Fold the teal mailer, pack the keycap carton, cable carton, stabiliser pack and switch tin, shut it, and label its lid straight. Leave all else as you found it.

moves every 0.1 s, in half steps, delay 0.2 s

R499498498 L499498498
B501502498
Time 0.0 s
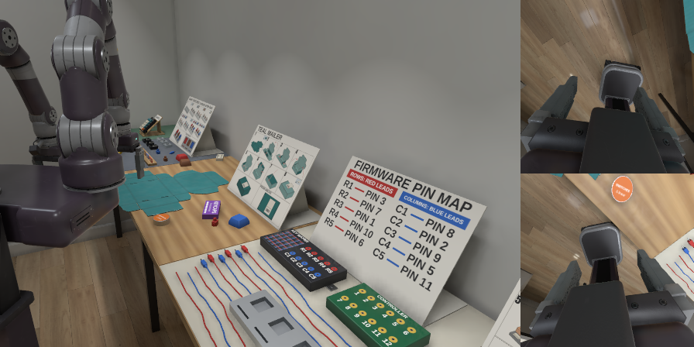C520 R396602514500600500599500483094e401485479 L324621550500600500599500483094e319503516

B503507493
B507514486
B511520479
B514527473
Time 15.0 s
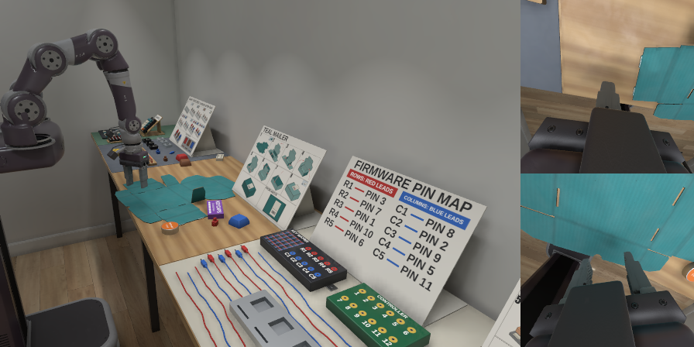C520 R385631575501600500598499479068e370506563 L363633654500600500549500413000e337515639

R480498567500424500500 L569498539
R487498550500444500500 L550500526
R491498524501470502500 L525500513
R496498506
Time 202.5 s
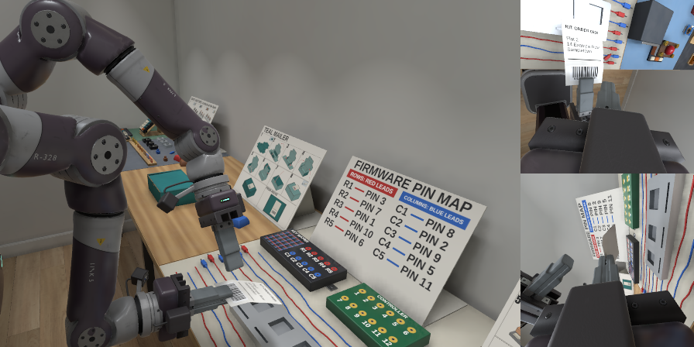C520 R481613394587510547491599495000e432539378 L485597391531587460540451423000e415500410

B505563499
B505565499
B505567499
B505569499
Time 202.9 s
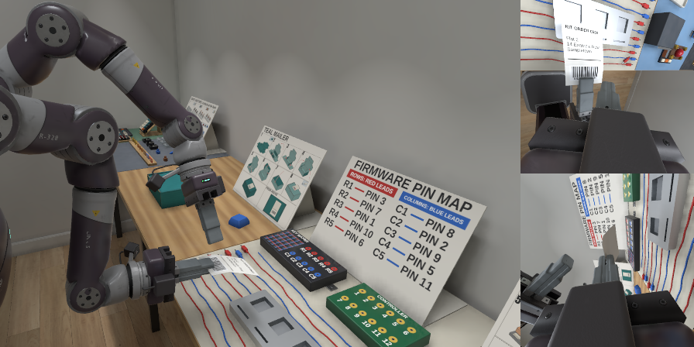C520 R470613418588510547491599495000e421539402 L474597414531587460540451423000e404500435

B505571499
B505572499
B505573499
B505574499
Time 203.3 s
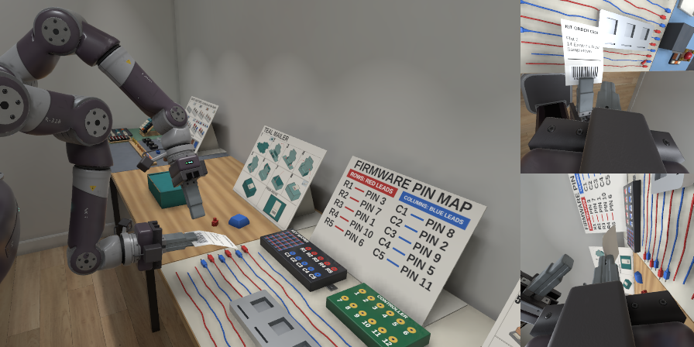C520 R457613446588510547491599495000e408539430 L461597442531586460539450423000e391500463

B505574499
B506574499
B506574499
B505573499
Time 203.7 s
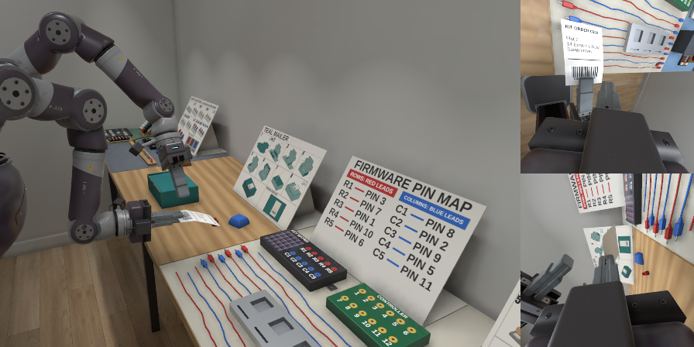C520 R444613475588510547491599495000e395539460 L448597472531586460539450422000e378500492

B505572499
B505570499
R499498498 B505569499
B505567499
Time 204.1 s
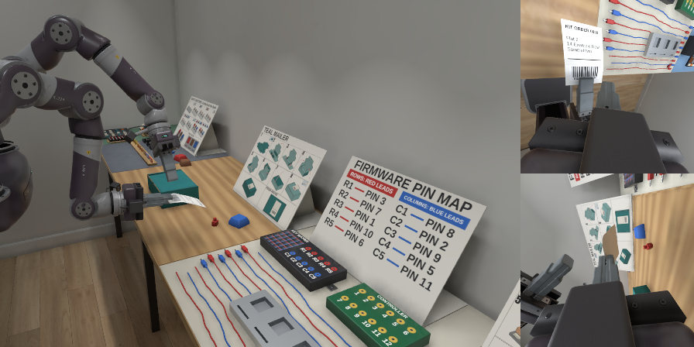C520 R431613505588510546491599495000e382539489 L435597501530586460539450422000e365500521

B505565499
B504562499
B504560500
B504556500
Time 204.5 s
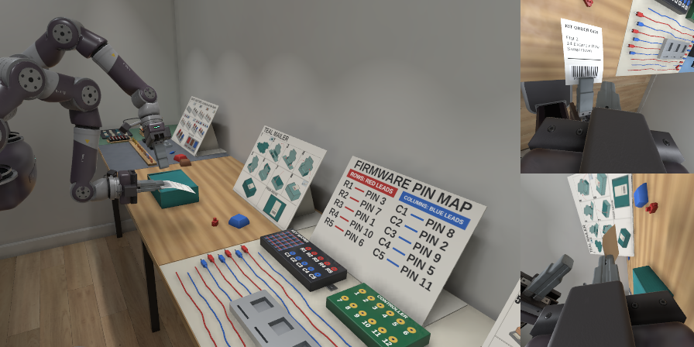C520 R419613531588510546491599495000e370539515 L423597527530586460539450422000e354500548

B504553499
B504549499
B503546499
B503541499
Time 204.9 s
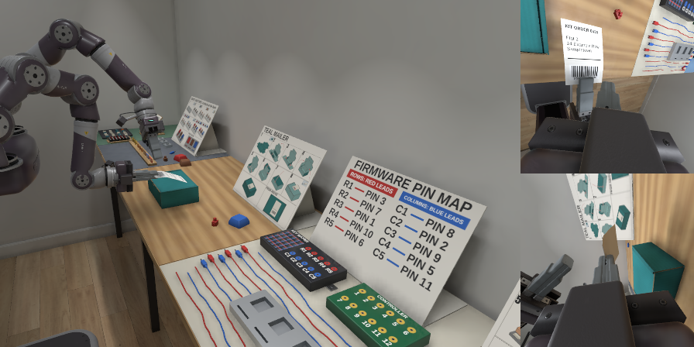C520 R409613553588510546491599495000e361539537 L413597550530586460538450422000e344500569

B503537500
B502533500
B502529499
B502524499
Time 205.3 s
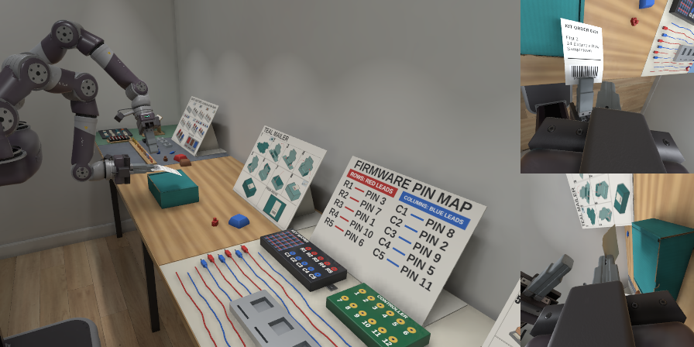C520 R402613570588510546491599495000e354539552 L406597566530586460538450422000e338500584

B501519500
B501514500
B501509500
B500505500
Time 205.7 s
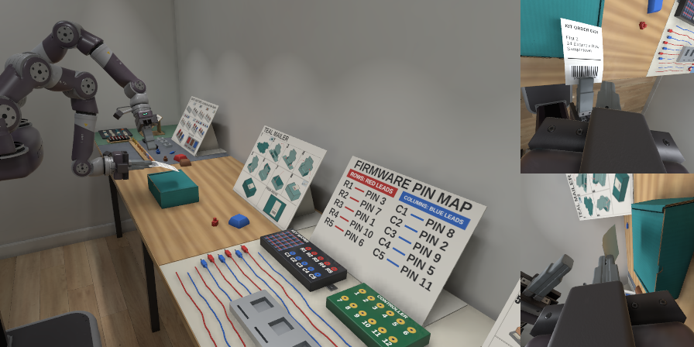C520 R398613578588510546491599495000e351539560 L402597575530586460538450422000e334500592

hold
hold
hold
hold
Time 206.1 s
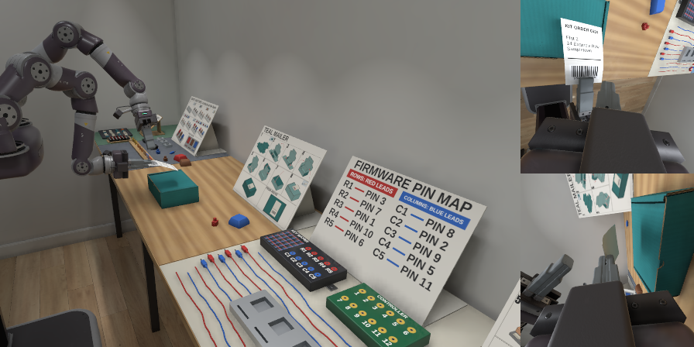C520 R398613580588510546491599495000e350539561 L401597576530586460538450422000e334500594

hold
R507512508 L511512509504504494500
R516526516 L527528519508510487500
R526540523 L543544530513516481500
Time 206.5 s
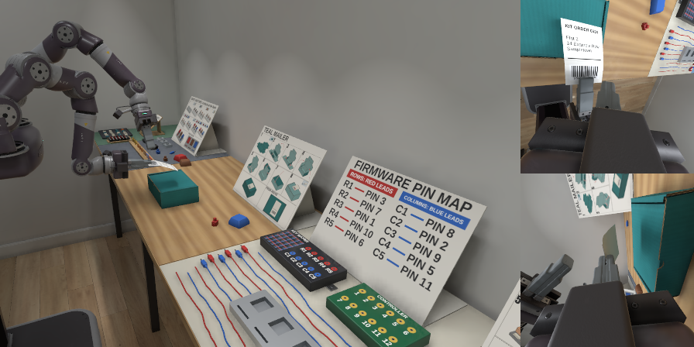C520 R398613580588510546491599495000e351540561 L402597576530586460538451422000e334501594

R533548529 L554554537518518477500
R528542527 L557558540519520475500
R516532518 L557556540519520473500
R507528508 L557556540519520473500
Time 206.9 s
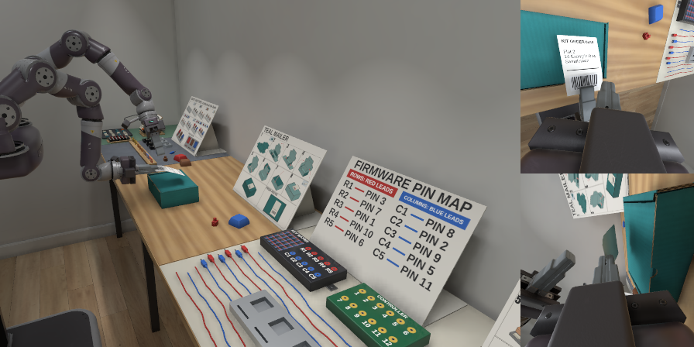C520 R404622586589510545491600495000e354549562 L412607583538586465521455413000e342512597

R500530500 L555554539519520475500
R497528499 L546544532514516479500
R497522499 L533534523510510484500
R497512499 L516540512508504491500
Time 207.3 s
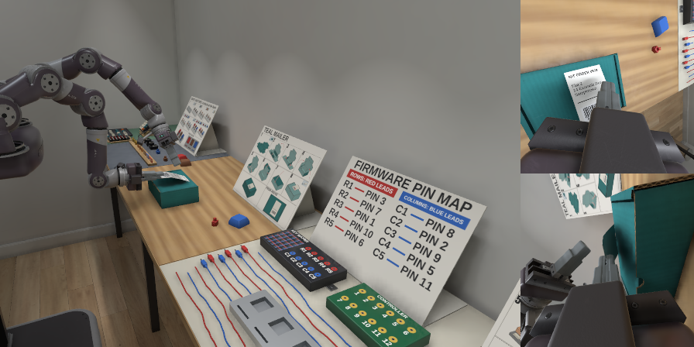C520 R406629588588510546491600495000e355556562 L425620592548582470500466406000e347527601

L503546503
L499540498501500497500
L499530498499500498500
L497520499
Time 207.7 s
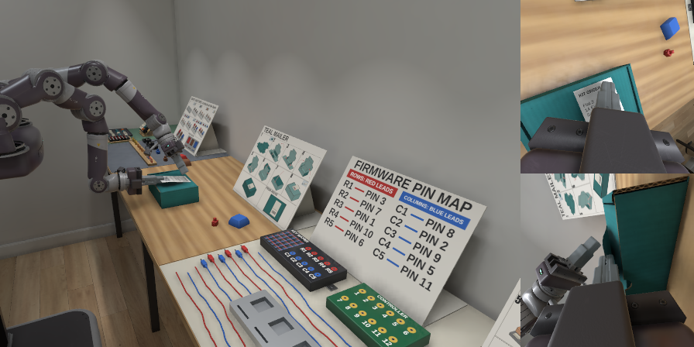C520 R406632588588510546491599495000e355557562 L428629594551581471495469405000e350535602

L496512499
L497508499
hold
hold
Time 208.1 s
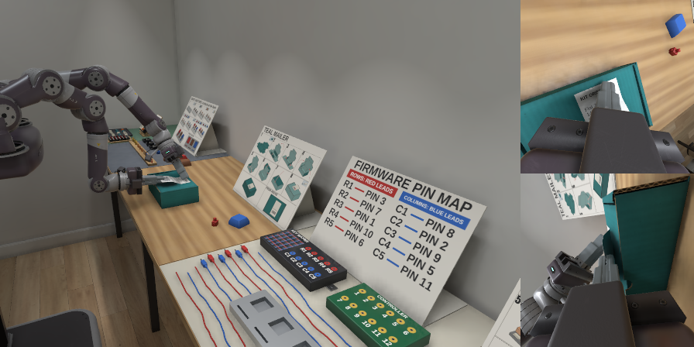C520 R406632588588510546491599495000e355557562 L428632594552581471494469405000e350537602

R497496499500500500510
R497492499500500500509
hold
R495498497
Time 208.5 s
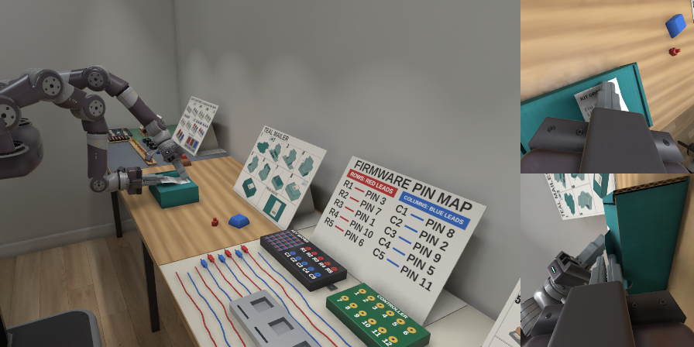C520 R406631588588510546491599495009e355557562 L428632594552581471495469405000e350538602

R477498488
R464492474500500500506
R486478444
R521464415499500498506
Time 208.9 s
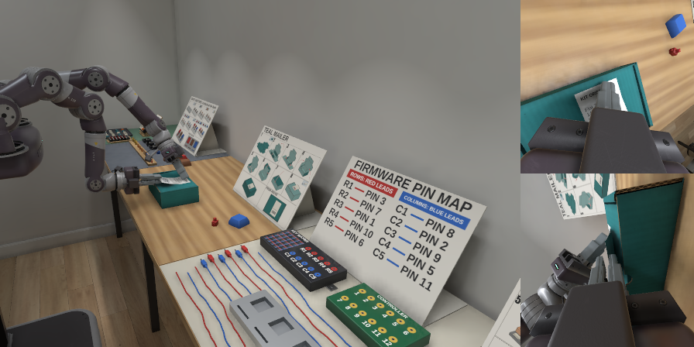C520 R402630585588511546490599495015e352556562 L428632594552580471495469405000e350538602

R540458403
R542456401502500499506 L497506499
R541456399 L497498499
R538456402499502498503 L492490496
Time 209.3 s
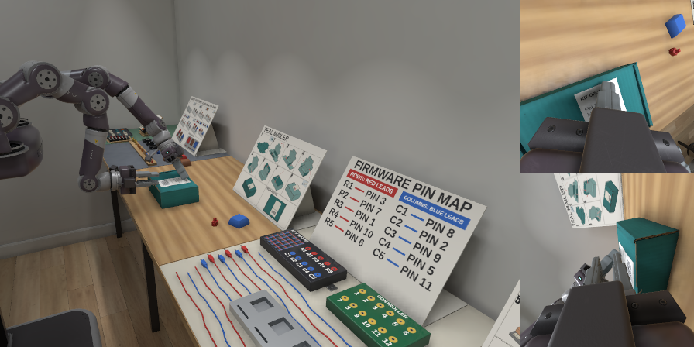C520 R408622566588511546490599495027e366549548 L428632594552581471495469405000e350538602

R531464421 L467486481
R520474443 L440486469
R507484470 L453500479
R501492491 L479514494
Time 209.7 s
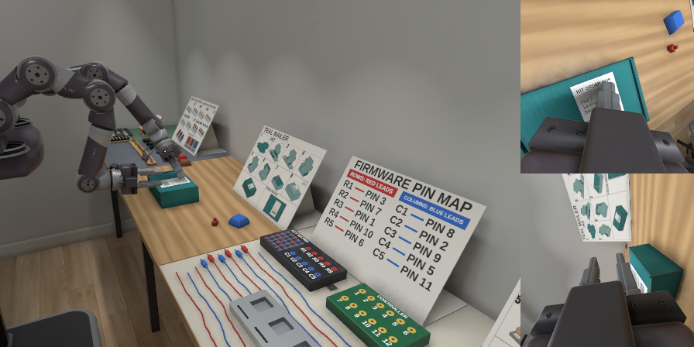C520 R415615548588511545491599495030e378542528 L422631591551581471495469405000e348531600

L494518500
L498512501
hold
L498506501
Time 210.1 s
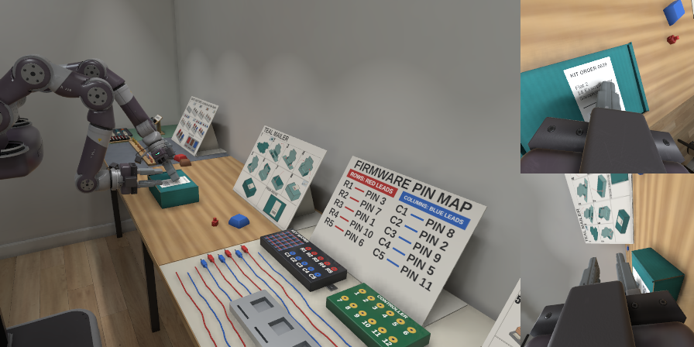C520 R415614547589510545491599495030e378542527 L420633590551581471495469405000e348532600

L498496501
L493488498
L465484484
L440486471
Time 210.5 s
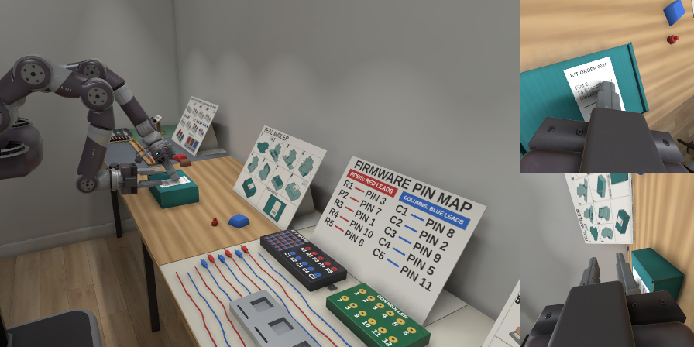C520 R416614547589510545491599495030e378542527 L419632590551581471495469405000e348530600

L453500477
L482514489
L497518497
L498512501
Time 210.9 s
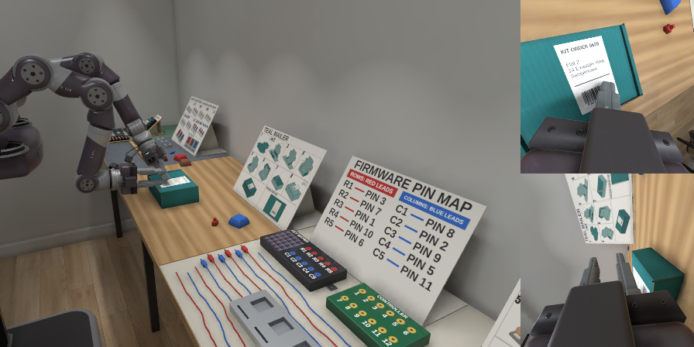C520 R415614547589510545491599495030e378542527 L411632585551581471495470405000e346527597

hold
L496502501
L495482504
L492458509497496503510
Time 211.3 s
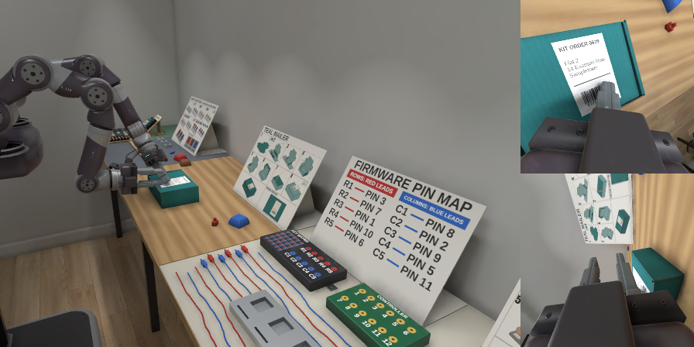C520 R415614547589510545491599495030e378542527 L411633585551581471495469405000e347527598

L483436526491490511509
L468426544484484522517
L462426558479480528500
L459432563478478528518
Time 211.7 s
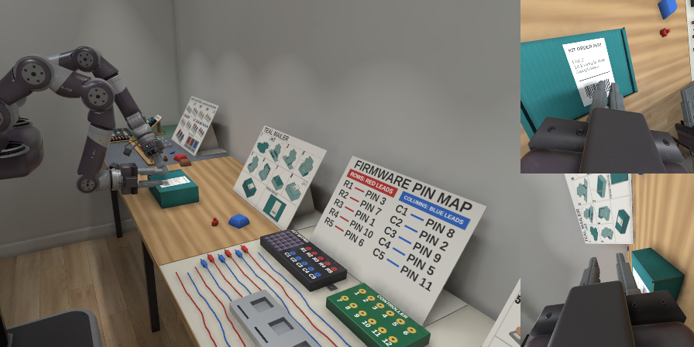C520 R415614547589510545491599495030e378542527 L408621591547583469504463407008e342517601

L458434566478476530500
L458436564480478530522
L464446551483482526500
L474460538487486519500
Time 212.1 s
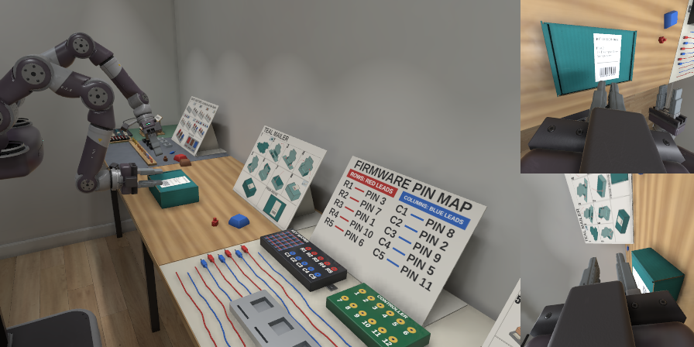C520 R415614547589510545491599495030e378542527 L400607604535586462528452417018e335507610

R497498499 L485478519495492510500
L494492506
hold
hold
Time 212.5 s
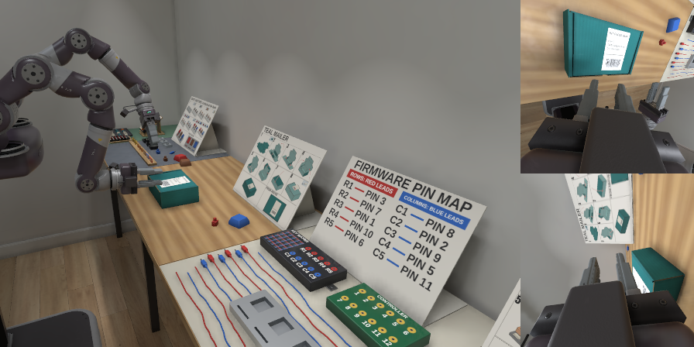C520 R415614547589510545491599495030e378542527 L396602610530586460538450422030e332505613

hold
hold
hold
hold
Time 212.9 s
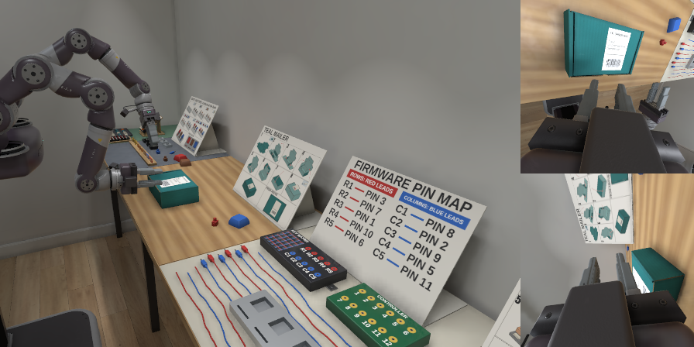C520 R415614547589510545491599495030e378542527 L396602610530586460538450422030e332505613

hold
hold
hold
hold
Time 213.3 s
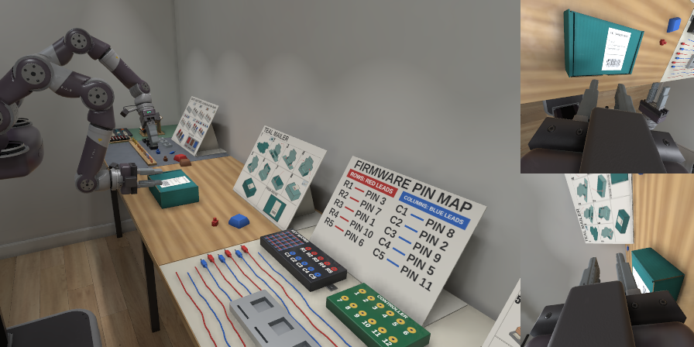C520 R415614547589510545491599495030e378542527 L396602610530586460538450422030e332505613

done
